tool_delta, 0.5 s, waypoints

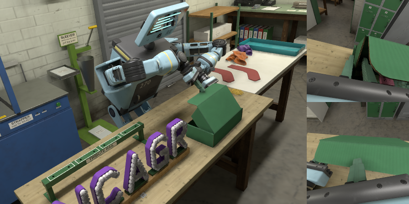R 220 611 1243, 59 77 -23, -38 1 -93, 0. L 349 689 1326, 65 45 -61, -68 -2 -73, 22. Base. Camera 829, -4 47 88, 100 7 0

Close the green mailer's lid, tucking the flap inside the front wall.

R499500501500500500501 L515459480474493528478 B500500500
